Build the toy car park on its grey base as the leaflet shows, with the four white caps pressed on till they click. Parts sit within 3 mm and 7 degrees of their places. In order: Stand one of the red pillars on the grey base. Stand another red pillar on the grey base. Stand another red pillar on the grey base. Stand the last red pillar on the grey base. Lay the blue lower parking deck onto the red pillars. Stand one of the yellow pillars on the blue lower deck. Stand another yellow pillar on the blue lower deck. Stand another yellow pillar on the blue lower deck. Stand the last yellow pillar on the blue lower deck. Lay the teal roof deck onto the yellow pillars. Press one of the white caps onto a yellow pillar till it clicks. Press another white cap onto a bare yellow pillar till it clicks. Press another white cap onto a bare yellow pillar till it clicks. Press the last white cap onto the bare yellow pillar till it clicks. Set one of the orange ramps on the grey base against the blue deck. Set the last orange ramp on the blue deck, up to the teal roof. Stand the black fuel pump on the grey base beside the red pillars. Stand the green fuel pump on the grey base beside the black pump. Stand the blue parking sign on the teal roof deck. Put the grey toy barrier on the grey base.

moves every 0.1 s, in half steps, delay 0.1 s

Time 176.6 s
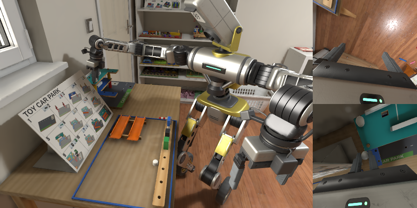C531 R411611498480598505526500597020e472579542 L561599320499600500599501512110e621559357

R482506518
R492508507
hold
hold
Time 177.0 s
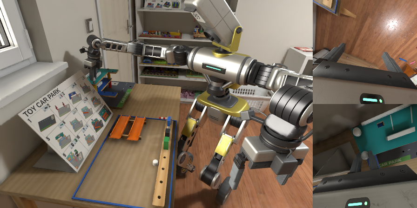C531 R409613499480598506526500596020e472579542 L561599320499600500599501512110e621559357

hold
hold
hold
R503500499
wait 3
R500502500
R500508500
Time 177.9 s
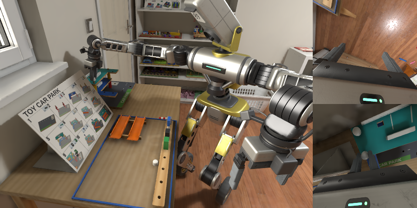C531 R409613499480598506526500596020e472579542 L561599320499600500599501512110e621559357

R500512500
R500512500
R500510500
R500510500
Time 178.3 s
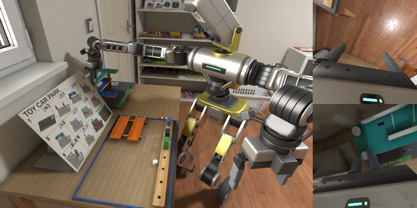C531 R409615499480598506526500596020e473579543 L561599320499600500599501512110e621559357

R500512500
R500512500
R500508500
R500508500
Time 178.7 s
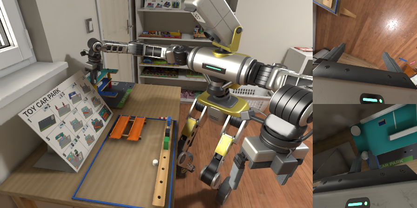C531 R409616499480598506527500596020e473579543 L561599320499600500599501512110e621559357

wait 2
R499514502
R499520502500500500500
R501528503
R501534503
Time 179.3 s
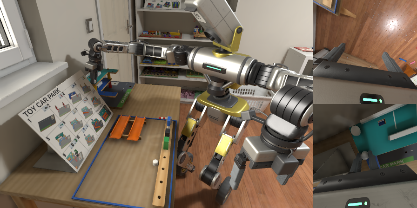C531 R410617499478597505527501596020e473579544 L562599320499600500599501512110e621559357

R498536504
hold
hold
hold
